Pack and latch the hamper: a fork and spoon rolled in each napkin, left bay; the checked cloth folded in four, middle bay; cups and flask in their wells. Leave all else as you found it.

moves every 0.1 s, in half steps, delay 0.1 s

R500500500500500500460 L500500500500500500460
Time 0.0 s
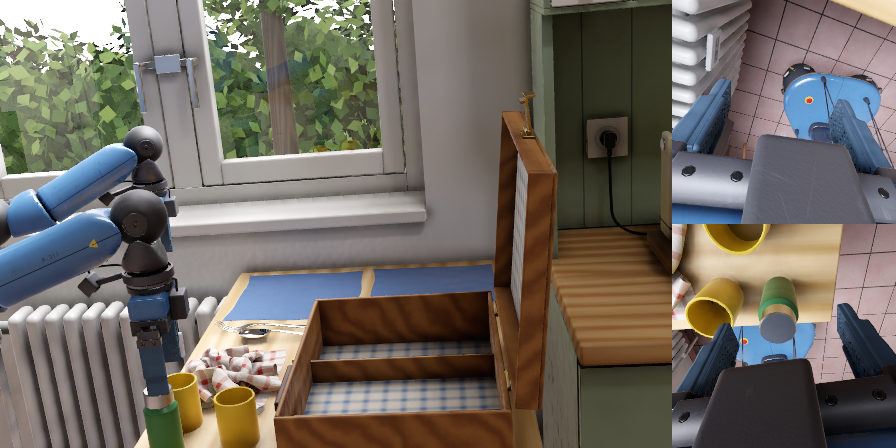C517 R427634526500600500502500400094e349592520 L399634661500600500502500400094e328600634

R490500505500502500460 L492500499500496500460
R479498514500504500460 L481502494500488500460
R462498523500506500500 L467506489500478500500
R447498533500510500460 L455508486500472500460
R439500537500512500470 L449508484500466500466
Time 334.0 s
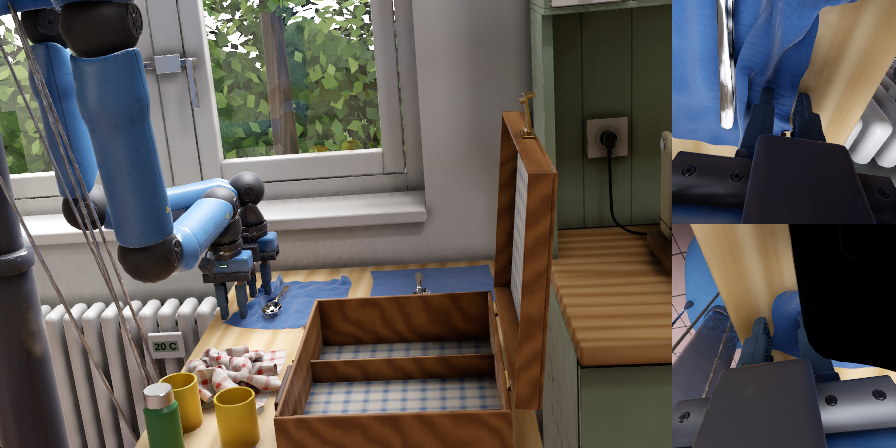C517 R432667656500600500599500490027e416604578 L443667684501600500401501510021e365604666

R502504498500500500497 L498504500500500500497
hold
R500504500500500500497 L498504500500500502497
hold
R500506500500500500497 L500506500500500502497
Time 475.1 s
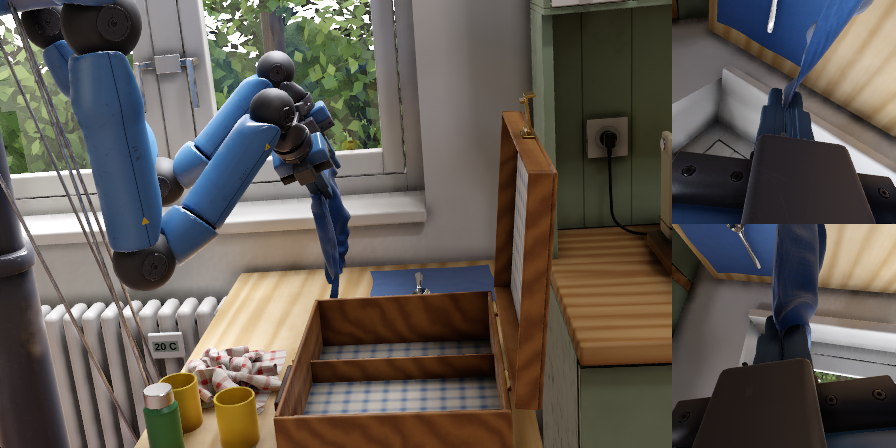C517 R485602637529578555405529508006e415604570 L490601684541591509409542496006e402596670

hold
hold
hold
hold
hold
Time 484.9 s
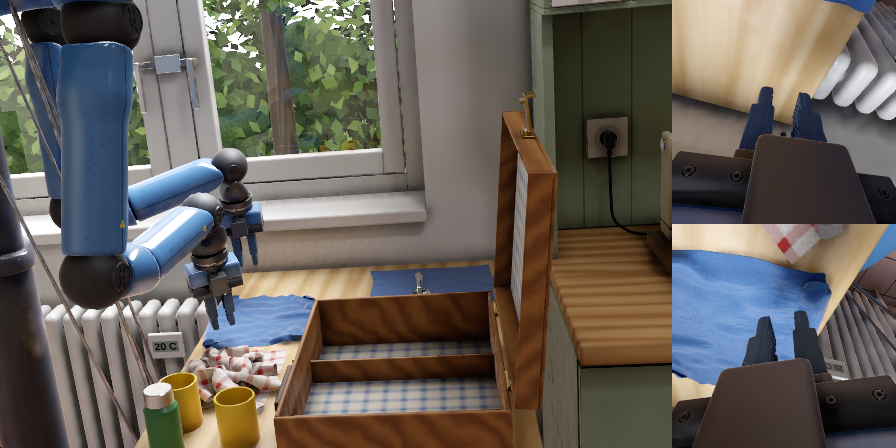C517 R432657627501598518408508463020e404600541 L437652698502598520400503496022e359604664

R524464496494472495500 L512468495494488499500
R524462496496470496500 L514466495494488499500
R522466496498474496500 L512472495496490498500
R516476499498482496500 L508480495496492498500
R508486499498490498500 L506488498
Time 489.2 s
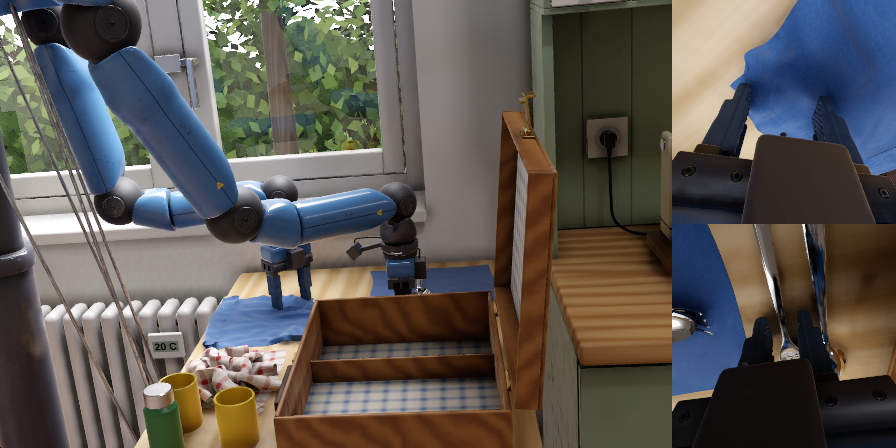C517 R517666630500600500489500401026e449595590 L461666667500600500419500441060e381603666

L502500502
L504502506
L511502509500502500500
L515502513
L515502517
L515502517500502500500
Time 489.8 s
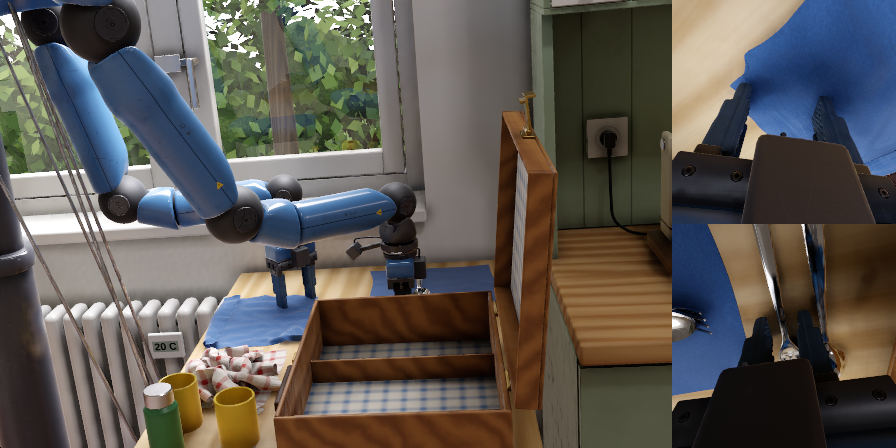C517 R517666630500600500489500401026e449595590 L464666669500600500419500442059e384603666

L517502517
L517502517500502502500
L517504517500504502500
L517504517
L515504517500502500500
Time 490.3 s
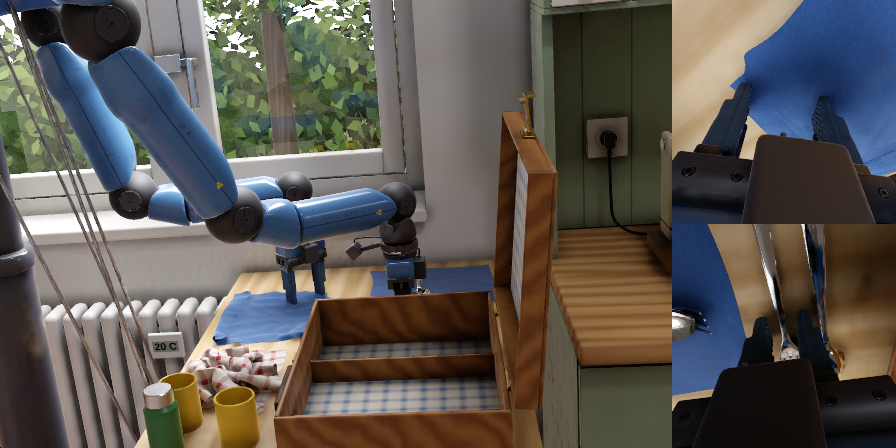C517 R517666630500600500489500401026e449595590 L469666674500600500417500444059e389601667

L515504517
L517502517498502502500
L517502517
L517504517500502500500
L515504517500502500500
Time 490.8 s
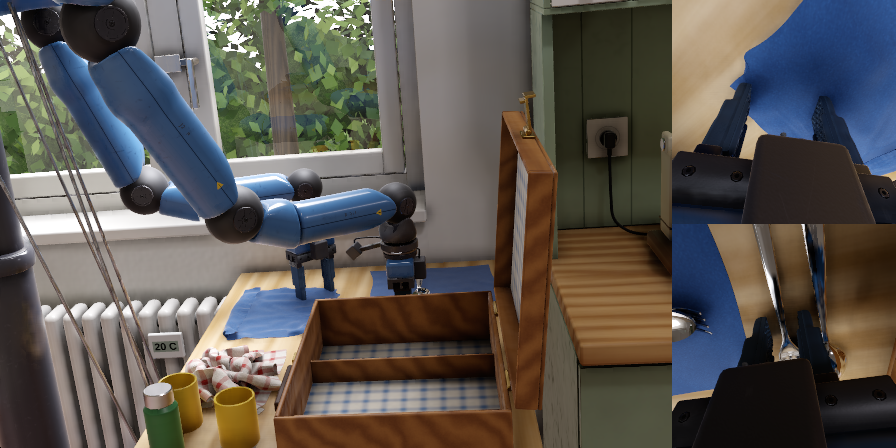C517 R517666630500600500489500401026e449595590 L473666678500600500416500445059e394600669

L513504515500502502500
L511504511500502502500
L506504505
hold
hold
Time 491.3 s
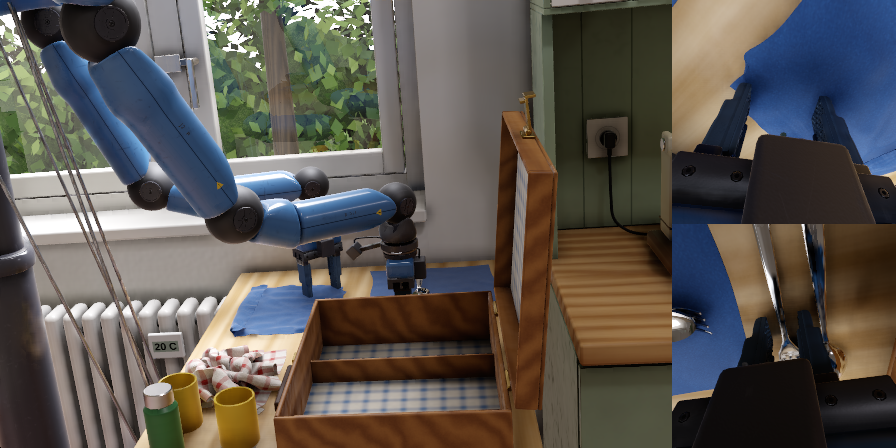C517 R517666630500600500489500401026e449595590 L476666681500600500415500447059e398598670

hold
R500500500500500500492
hold
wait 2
R500500502500500500492
hold
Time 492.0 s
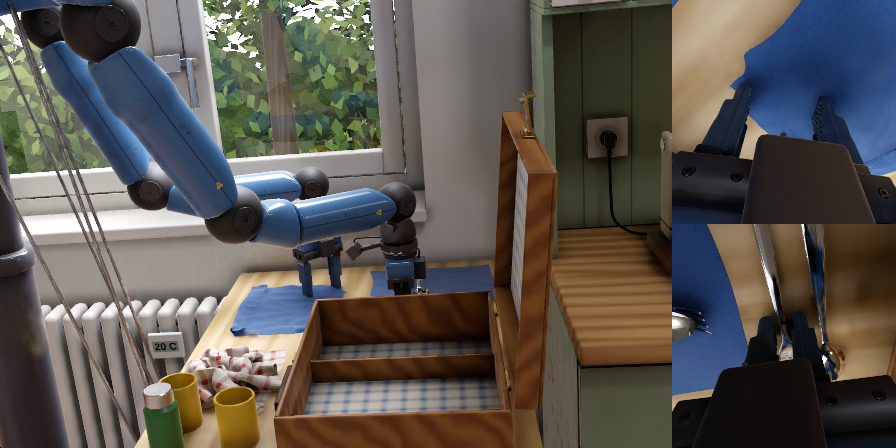C517 R517666630500600500489500401012e449595590 L476666681500600500415500447059e398598670

R500500500500500500496
hold
R502500500500500500496
hold
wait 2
R496484502500498500500 L498486502500502500490
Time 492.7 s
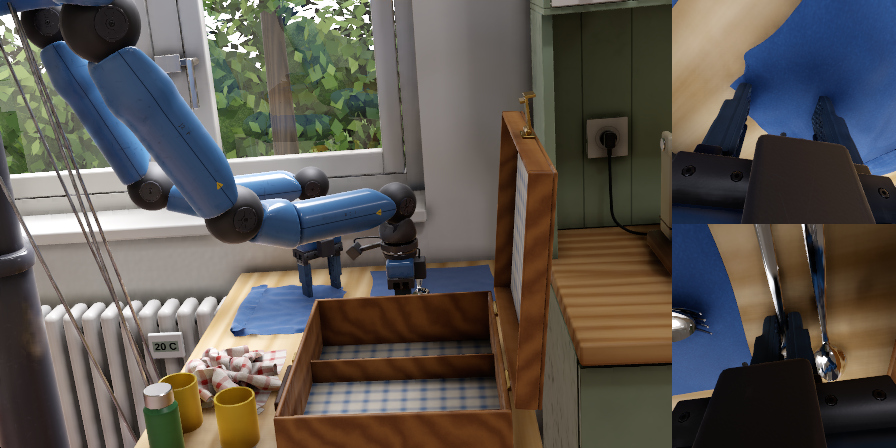C517 R517666630500600500489500401010e449595590 L476666681500600500415500447059e398598670

R492470505500492502500 L495470506500506500490
R481464512500484502500 L491456511500508500464
R467464517500476500500 L485452515500510500500
R457472518500470500500 L483460517500510500500
R453482518500466500500 L483472515498508502500
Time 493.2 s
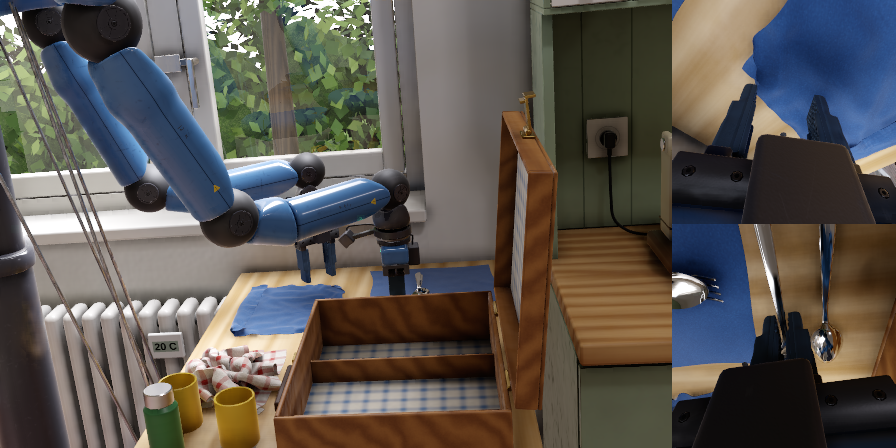C517 R513659632500600500501500400010e446596590 L475658683500600500412500452049e395599670

R451488518500466500500 L485480513500506502500
R452492520500466500500 L487484513500506500500
R452494520500466502500 L485488513
R449494518500466502500 L485490513500504500500
R449494518500468500500 L485490513500504500500
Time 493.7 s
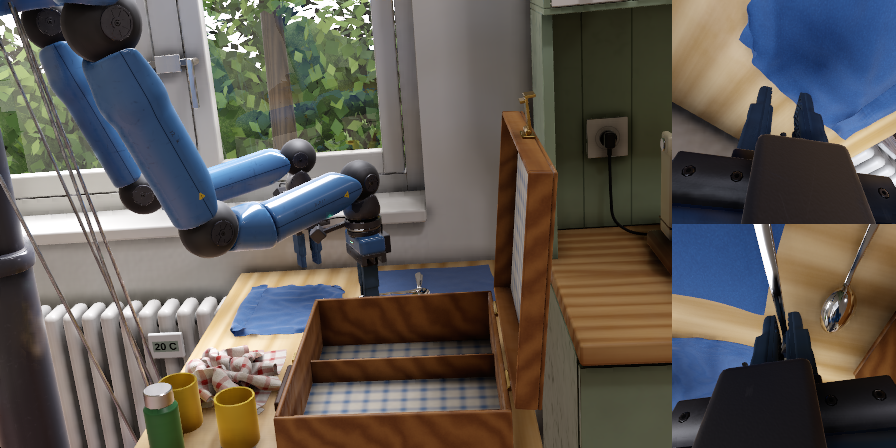C517 R500656638500600500533500406010e437599588 L471652687500600500410500457024e392600671

R450496520502468500500 L485490511500506500500
R450496520502466500500 L483492511500506500500
R450498520500466500500 L483494511500504500500
R450498522500466500500 L483492511500506500500
R450500522500466502500 L483492513500506500500
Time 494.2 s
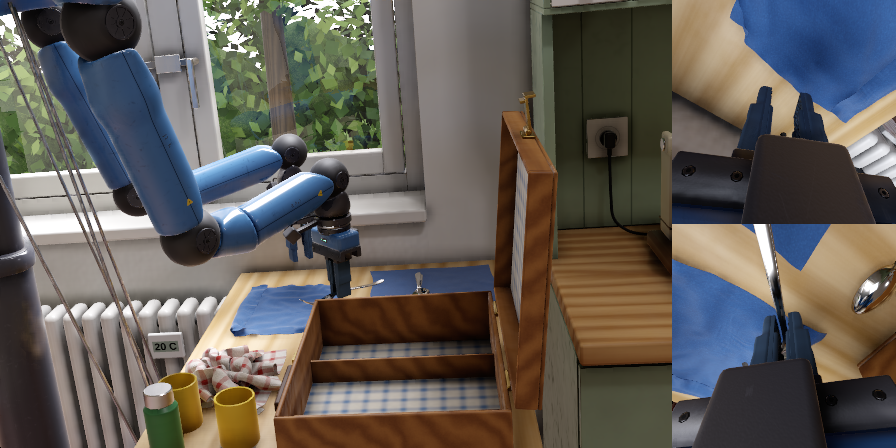C517 R486654643500600501561500421010e430601586 L466650691500600500408500461024e389601672

R450502522500466502500 L481494514500506500500
R450502524500468500500 L481496512500506500500
R450502526500468500500 L481494512500506500500
R450504526500466500500 L481494512500508502500
R448508526500466500500 L481494512500508502500
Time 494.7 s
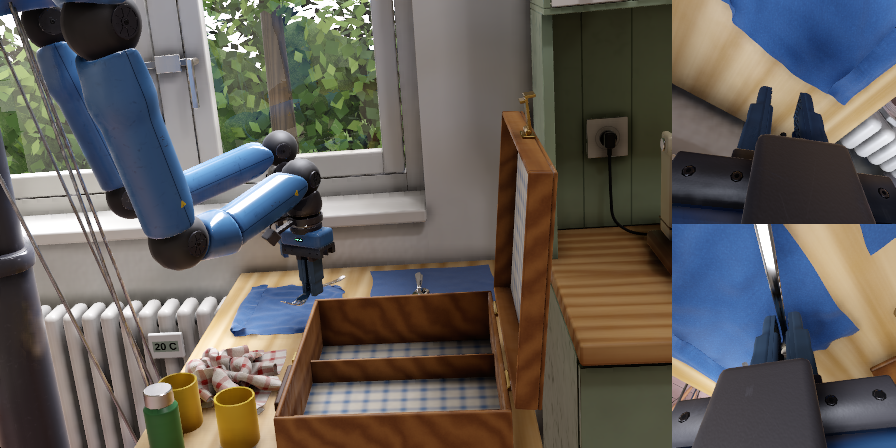C517 R472655650500600500583500444010e425602585 L461648694500600499406500467024e385602672

R448510526500466500500 L479496512502508500500
R448510528500466502500 L475496512502508500500
R448514528500468502500 L475496512500510500500
R448522528502468500500 L471498512500512500500
R452530526502470500500 L469500511500514500500
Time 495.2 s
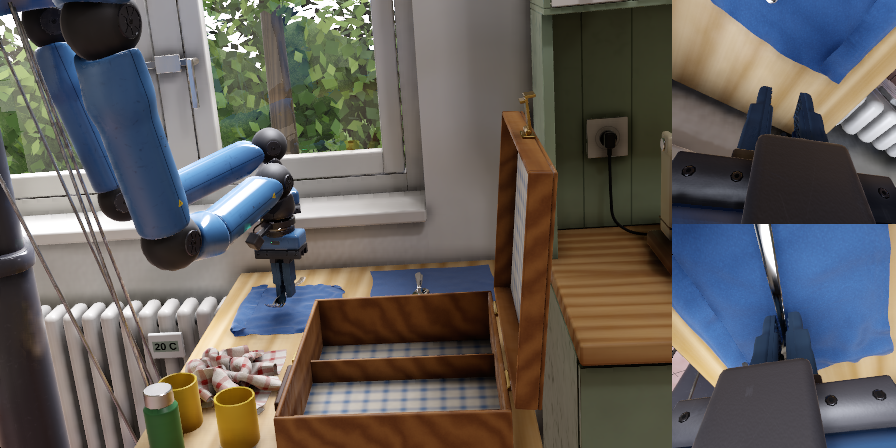C517 R458658657500600500596500474010e422602586 L455647698500600500403500475024e381603671

R467532519500480500500 L475498508500514500500
R483528509500490500500 L484500505500510500500
R494516504 L494500502
hold
R500500500
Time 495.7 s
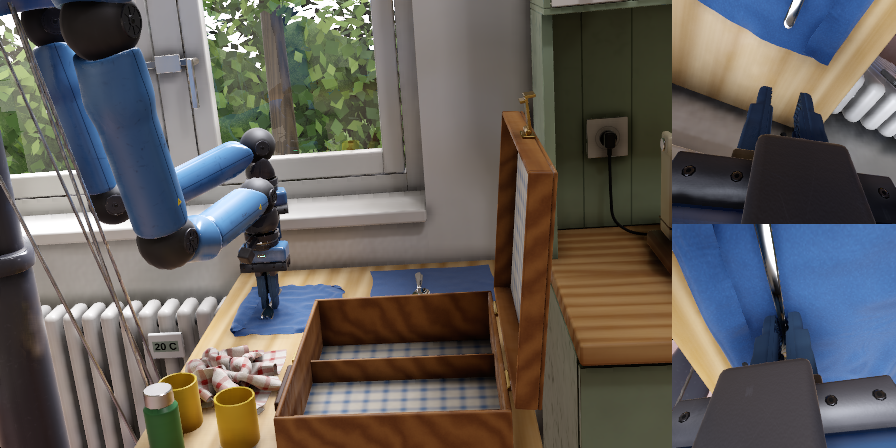C517 R451665662500600500599500490010e421602587 L450647700500600500401500485024e377604670

hold
hold
hold
R500498500500500500514
hold
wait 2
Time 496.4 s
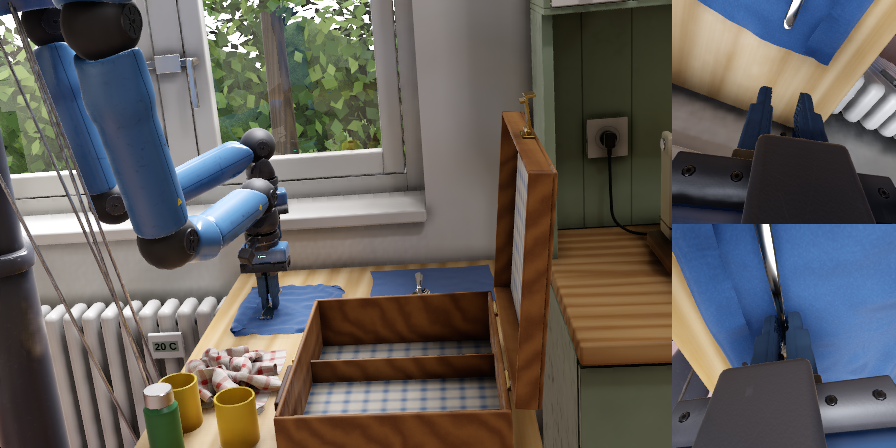C517 R451665662500600500599500490010e421602587 L450647700500600500401500485024e377604670

hold
hold
hold
hold
R500490498
R500472498500504500500
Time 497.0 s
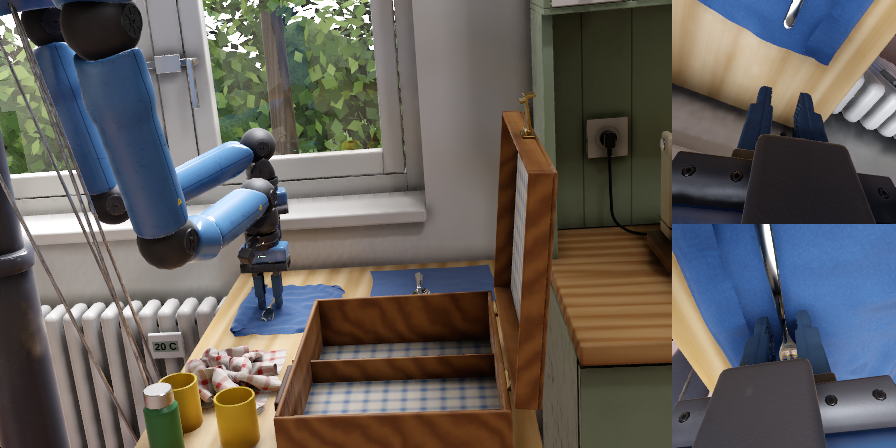C517 R451665662500600500599500490024e421602587 L450647700500600500401500485024e377604670

R507460491500512500500
R519454484498522500500
R530460477498528500500
R540472473500532500500
R548484470500534500500
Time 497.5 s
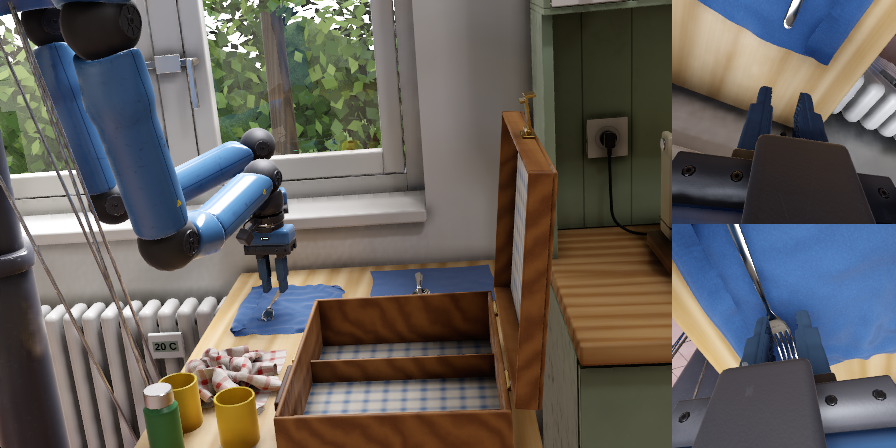C517 R455655658500600500596500472024e421603586 L450647700500600500401500485024e377604670

R552488470500534500500
R554490469500534500500
R554492469500534500500
R554492469500534500500
R554494469498532500500
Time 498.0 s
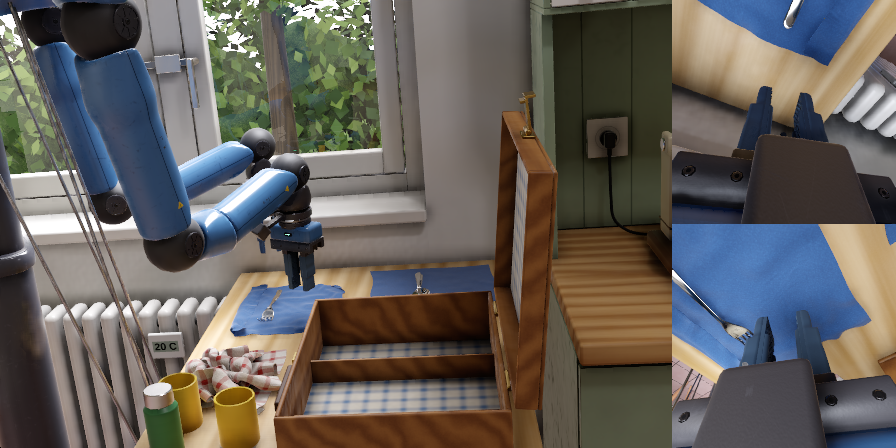C517 R470652649499600501582501443024e424603584 L450647700500600500401500485024e377604670

R553496467498532498500
R553496467500534498500
R552498470500534500500
R550500470498534500500
R547502468498534500500
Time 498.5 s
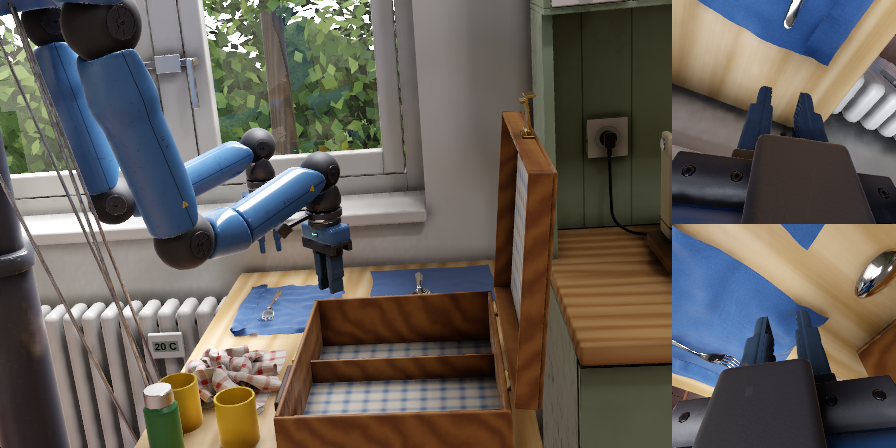C517 R484651641499600500559501420024e428602584 L450647700500600500401500485024e377604670

R547502468498532498500
R547504468498532498500
R547504468496534498500
R547506468496534498500
R547508468496534498500
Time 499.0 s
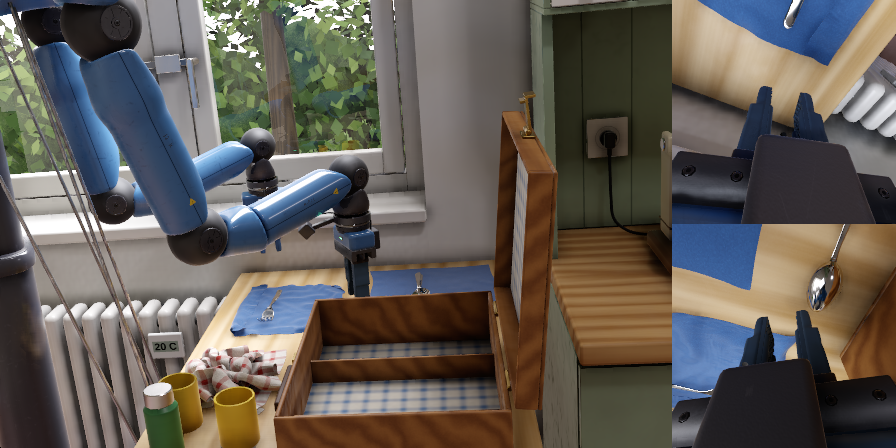C517 R498652632500600498531498405024e434601585 L450647700500600500401500485024e377604670

R547512466496534500500
R549514466498532498500
R546526468498530498500
R542546472498526498500
R530552477498518498500
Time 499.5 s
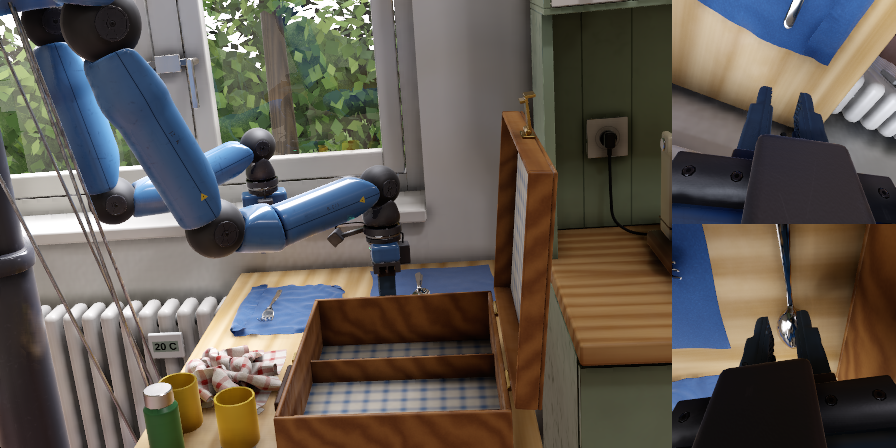C517 R511658623499600495501495400024e441599586 L450647700500600500401500485024e377604670

R515544489500508498500
R504528496
R500510500500500500500
hold
hold
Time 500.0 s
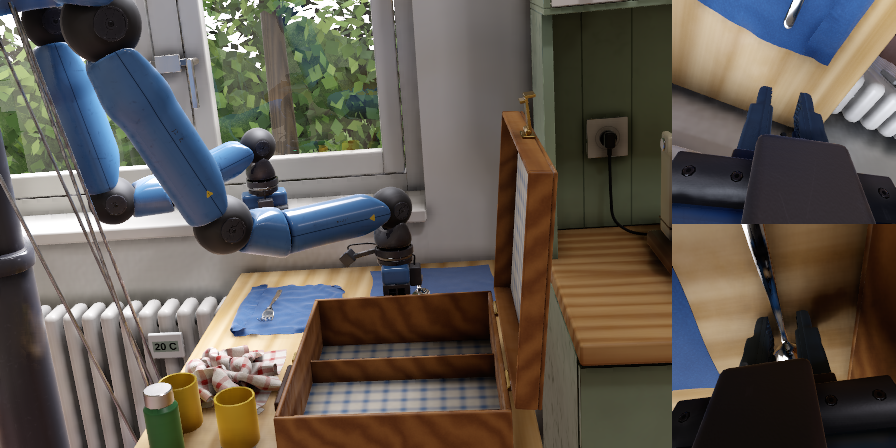C517 R514666620499600495495495400024e444598586 L450647700500600500401500485024e377604670

hold
R500502498500500500492
hold
hold
R500500500
hold
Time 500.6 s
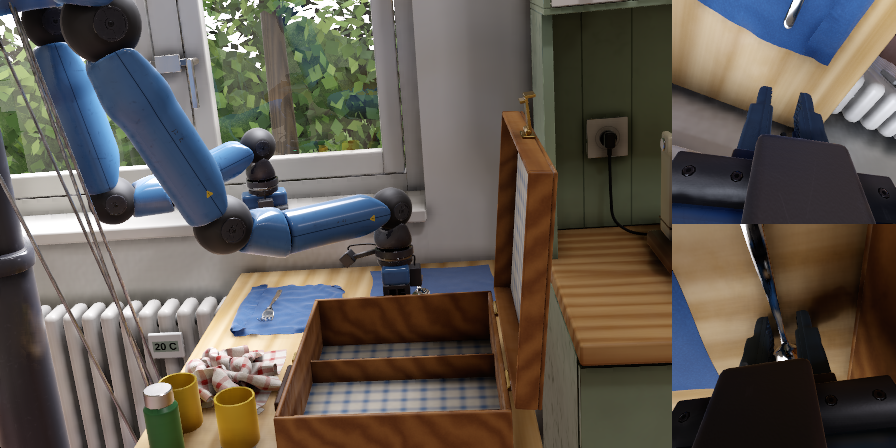C517 R514667620499600495495495400024e445598586 L450647700500600500401500485024e377604670

R500500500500500500494
hold
R500500500500500500497
hold
R500498500500500500497
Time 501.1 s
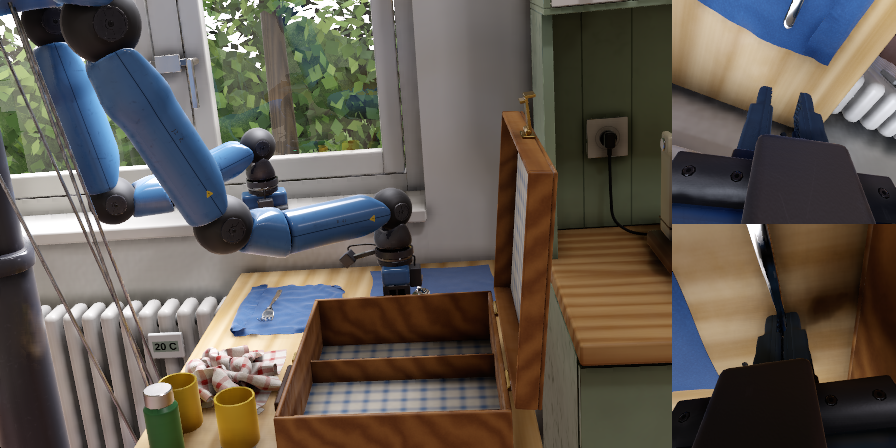C517 R514667620499600495495495400006e445597586 L450647700500600500401500485024e377604670

hold
hold
R496484502502498498500
R493468507502496498500
R481460518504488500500
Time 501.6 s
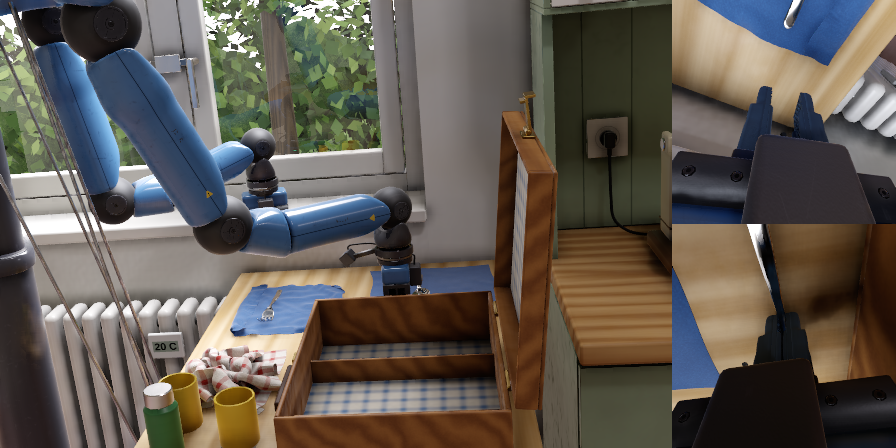C517 R514665621500600495495495400006e444598586 L450647700500600500401500485024e377604670

R472458526504478502500
R462468531504472502500
R457480534502468502500
R454488532502468500500
R454490532502468500500
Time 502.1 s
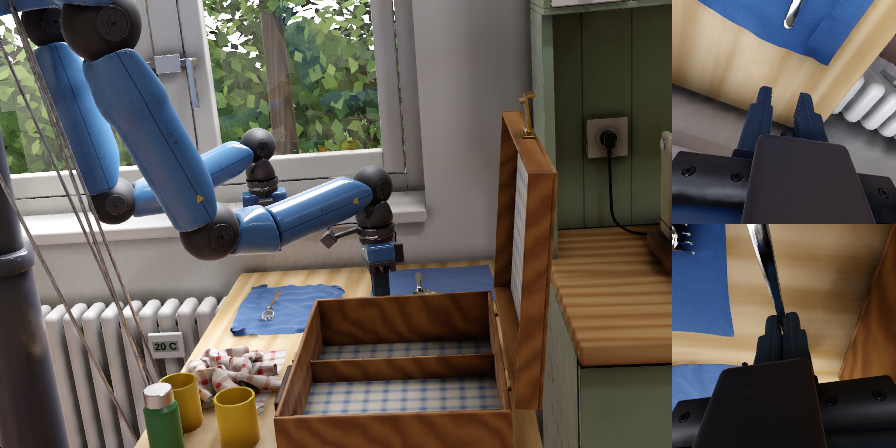C517 R506656628500600498516498401006e438600585 L450647700500600500401500485024e377604670

R454492530502466500500
R454492530502466502500
R452494530500468502500
R454496530500468500500
R454498530502468500500
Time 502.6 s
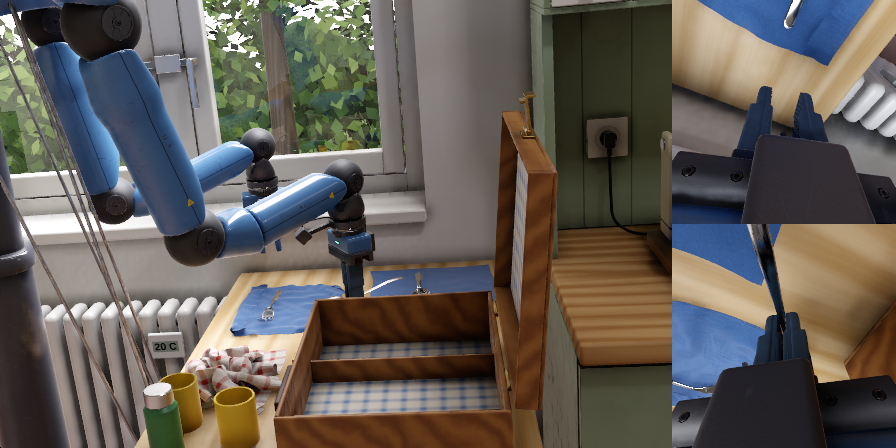C517 R493654636500600500546499411006e432601585 L450647700500600500401500485024e377604670

R454498528502468500500
R452498528500468500500
R452498528500468500500
R452500526500468502500
R452502524500466502500
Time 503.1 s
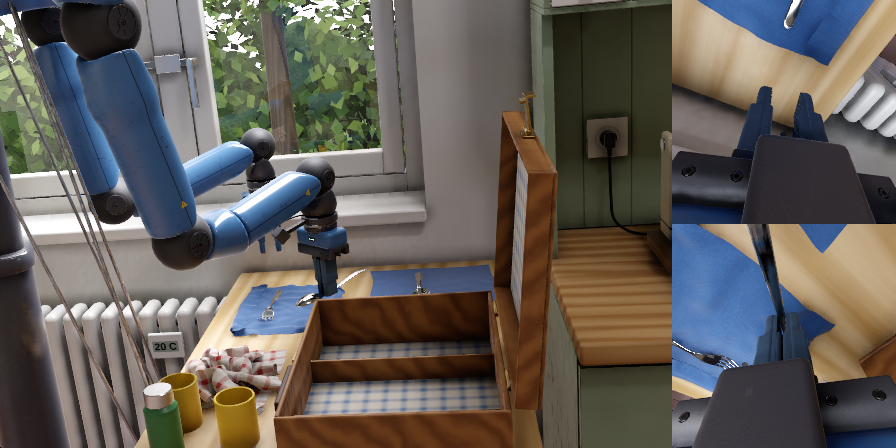C517 R480654644501600500571499429006e427602584 L450647700500600500401500485024e377604670

R452502524500466500500
R452504524500468500500
R450506524500468500500
R450506524500468500500
R452506526500468502500
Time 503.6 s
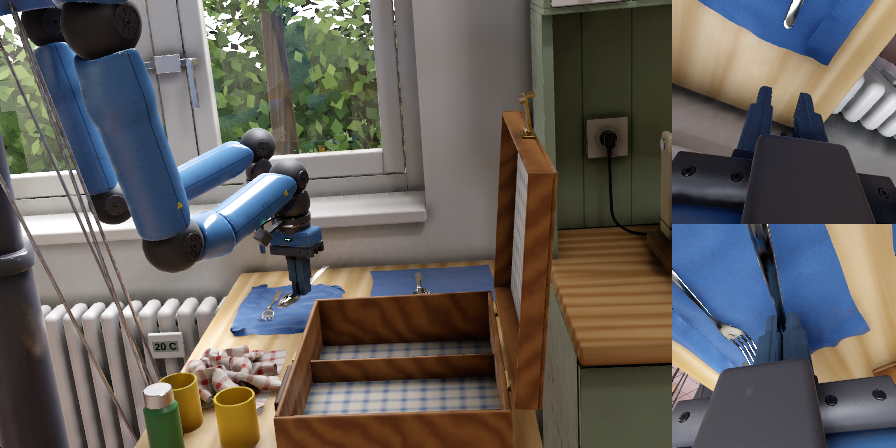C517 R467655651501600500589499455006e423603584 L450647700500600500401500485024e377604670

R454510526500468502500
R456516528500468500500
R458522526500470500500
R471524518500478500500
R485522511502488500500
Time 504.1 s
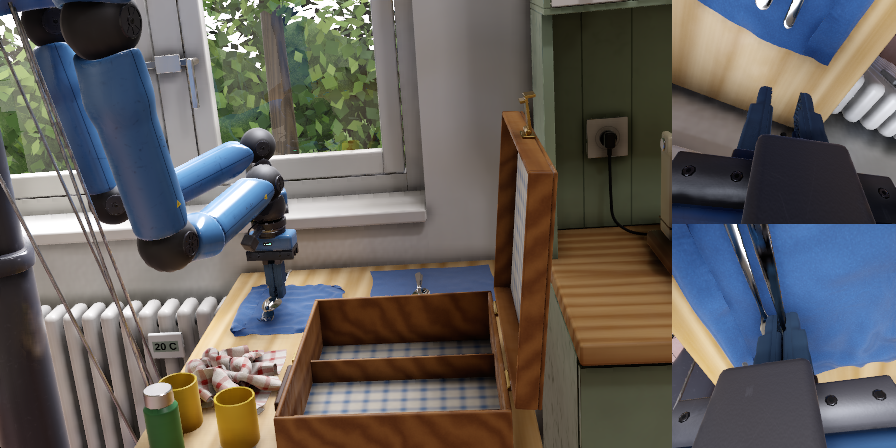C517 R454659658501600500599499484006e421603586 L450647700500600500401500485024e377604670

R495514506
hold
hold
hold
hold
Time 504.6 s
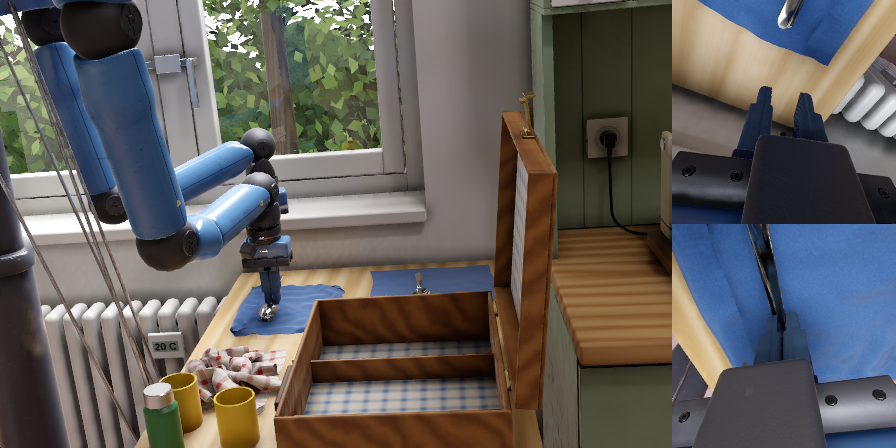C517 R452662660501600501599500489006e421603586 L450647700500600500401500485024e377604670

R500502500
hold
hold
R500500500
hold
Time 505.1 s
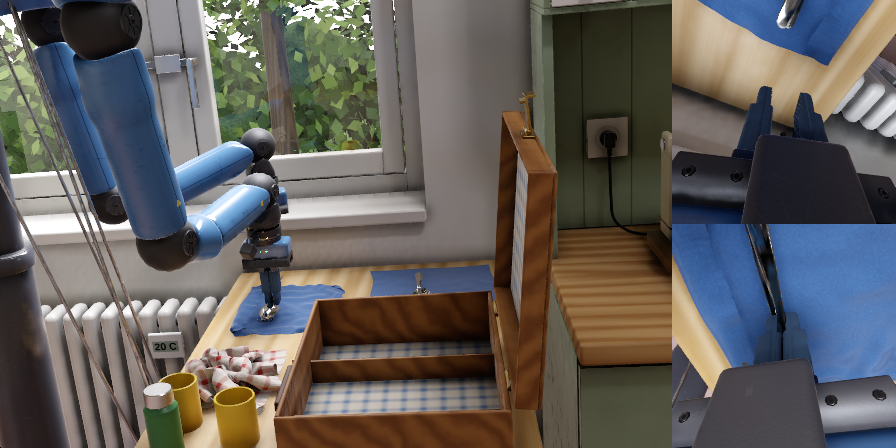C517 R452662660501600501599500489006e421603586 L450647700500600500401500485024e377604670

hold
R500500498500500500528 L500500500500500500511
hold
R500500500
L500498498
hold
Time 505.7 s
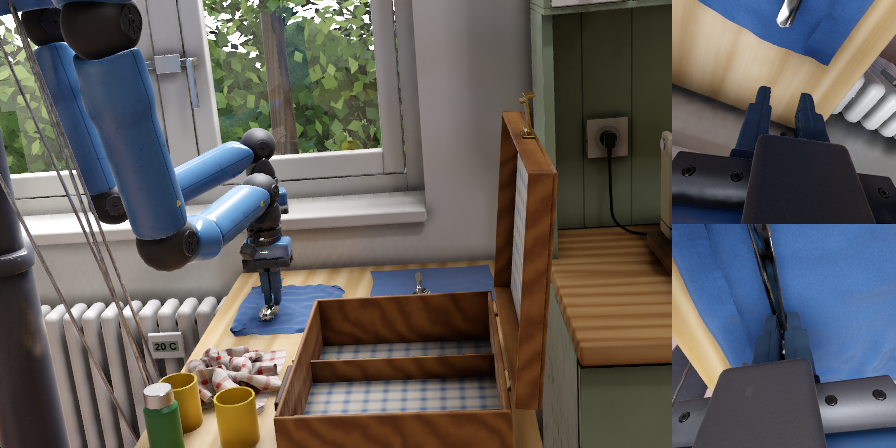C517 R452663660501600500599500489015e421603586 L450647700500600500401500485033e377604670

hold
hold
hold
R500498500
R500488498 L498500498500502500500
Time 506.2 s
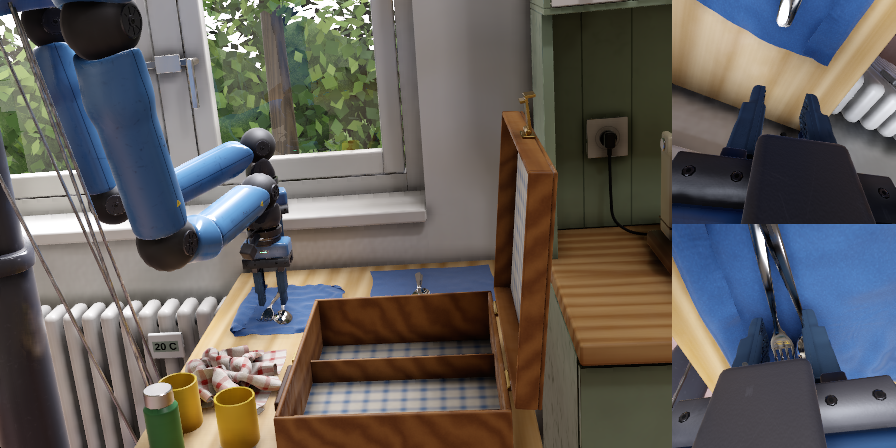C517 R452663660501600500599500489034e421603586 L450647699500600500401500485035e377604670

R498476496 L498500496500504500500
R493468487498500502500 L493504489500508500500
R488466475 L489508483500512500500
R481474463 L486510481500514500500
R474486454 L489510483500514500500
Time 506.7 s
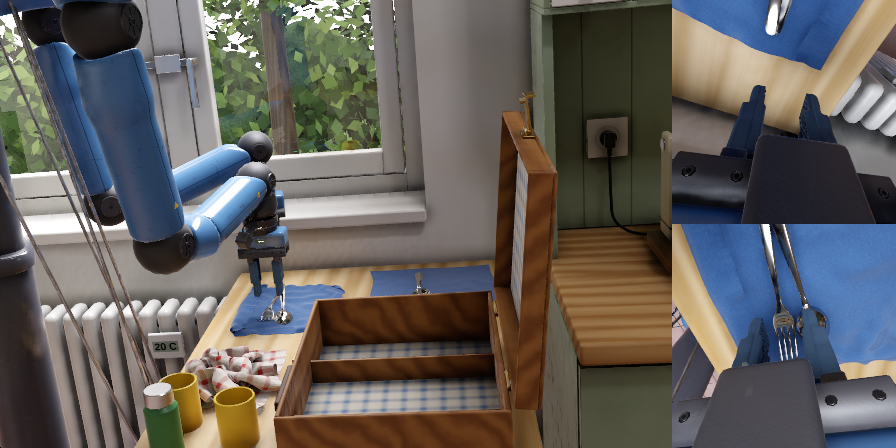C517 R451655656500600500599500489034e420603584 L448649697500600500400500492035e375604669

R472494450 L489514483500512500500
R470498452 L489516483500512500500
R468502454 L487520483500512500500
R468506458 L487526483500512500500
R469518462 L487532483500512500500
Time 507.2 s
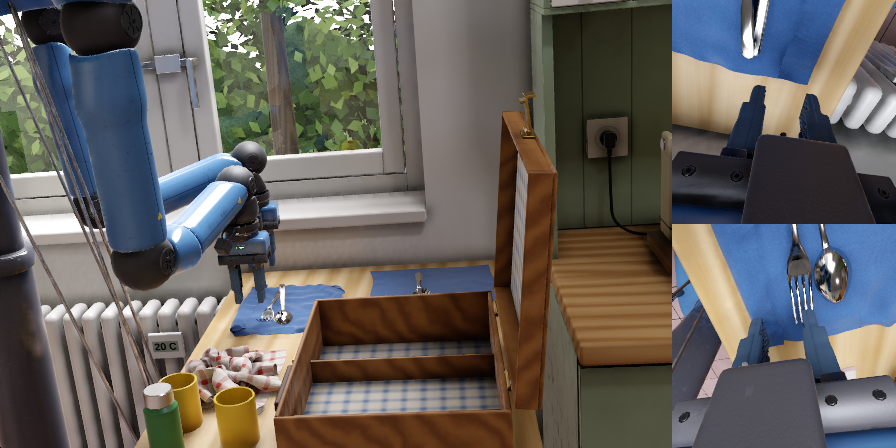C517 R442655643500600500599500489034e414604570 L445653692500600500400500504035e370604667

R471530466 L487534483500510500500
R478528476 L489528487500506500500
R487518487 L493518493
R494508495 L498508498500502500500
L500502500
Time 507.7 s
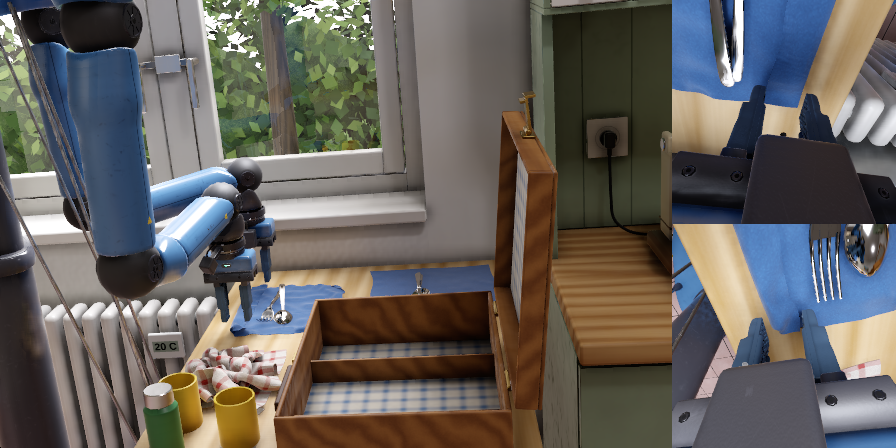C517 R436660637500600500599500489034e411604561 L442660689500600500401500510035e366604666

L500500500
hold
R500500500500500500503 L500500500500500500503
R502500500500500506500 L502500500500500506500
R504502498501498512500 L504502498501500512500
R506508498501500516500 L506506498501500518500
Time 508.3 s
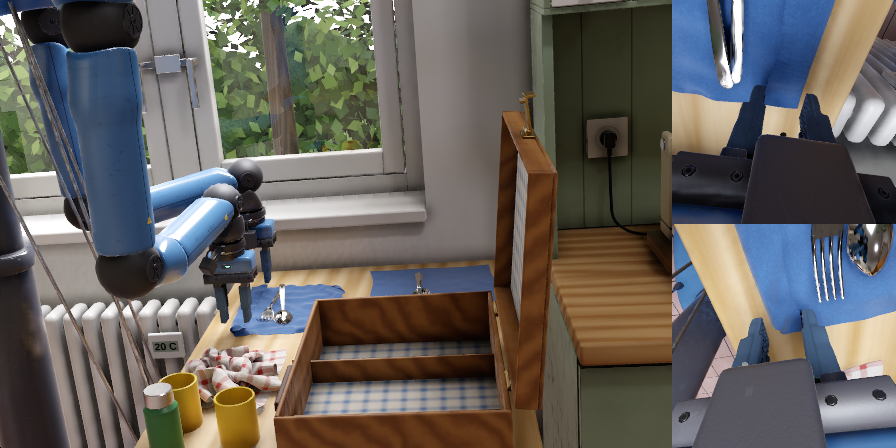C517 R436661637498600500599502489034e411604561 L442661689498600500401498511035e367604666

R506514498504500520500 L506512498502498522500
R502518498504500522500 L500518500502498520500
R494518499501500518500 L492518501501500516500
R482512501 L482512501501500510500
R472504502500500502500 L474504502
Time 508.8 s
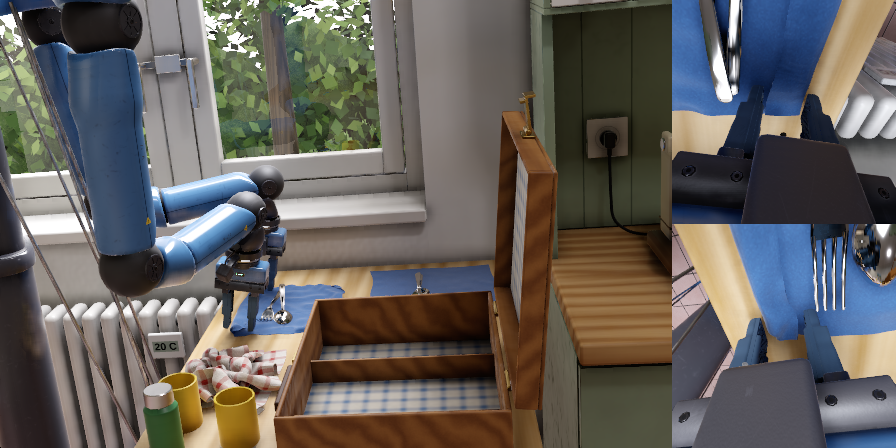C517 R437664636480598502598520490037e411604564 L442664688481598502402481510038e376604668

R468500503 L468500503
R468498503 L466498503
R470498502 L470498502
R470498502 L470500502
R470500502 L470500502
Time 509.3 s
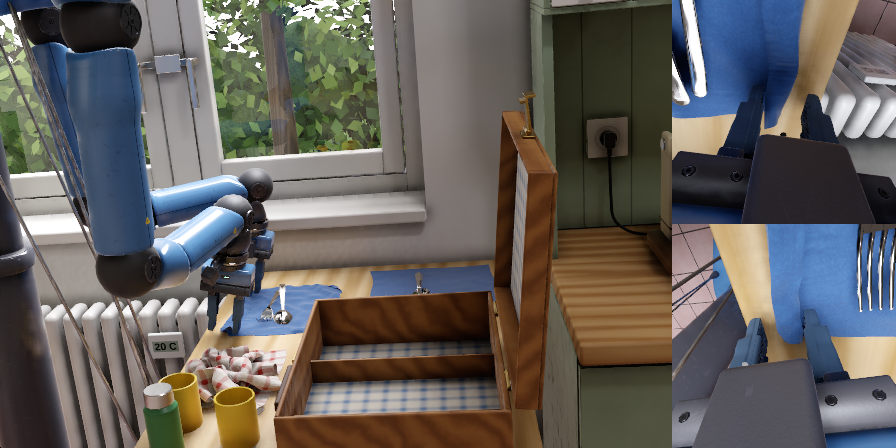C517 R429665637480598502597520490037e411604562 L434665689479598502403479510038e369604667

R470500502 L470498502
R472496502 L472496502
R474492502 L472494502
R480484502 L480484502
R488478501 L488478501
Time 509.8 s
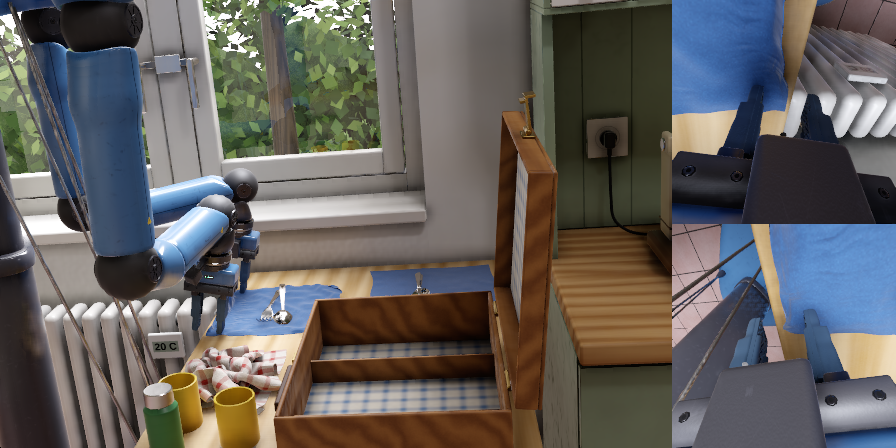C517 R421664638480598502597520490037e411604560 L426664690479598502403479510038e362604665

R496480500 L496480500
R498486500 L500486500
R500492500 L500492500
hold
hold
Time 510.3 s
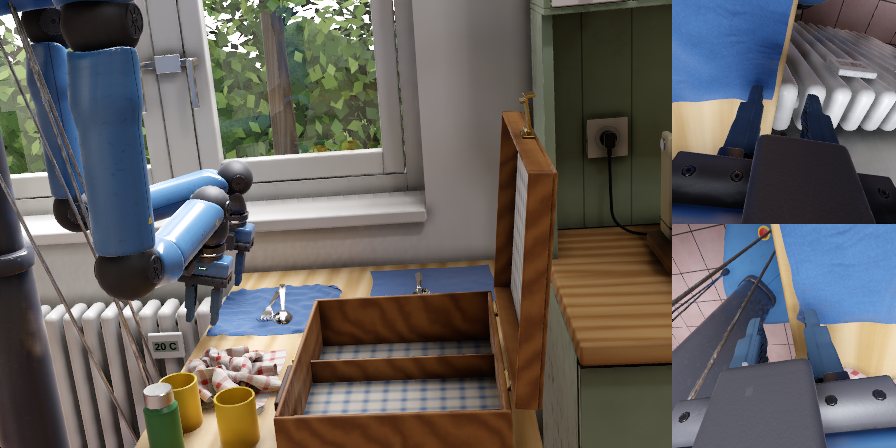C517 R419660638480598502597521490037e411604559 L425660690479598502403479510038e361604664

hold
L511492493500500496482
L525484484499498492500
L538478475499496488500
L547476466499496486500
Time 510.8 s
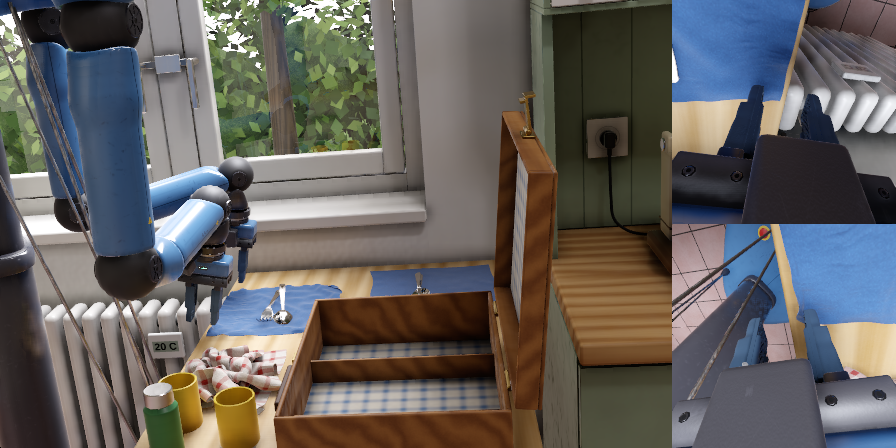C517 R419660638480598502597521490037e411604559 L428657688483599502402483509038e361604664

L553484459499496486500
L554494455499494488500
L554500455499492488500
L552502455499492488500
L550504454497494490500
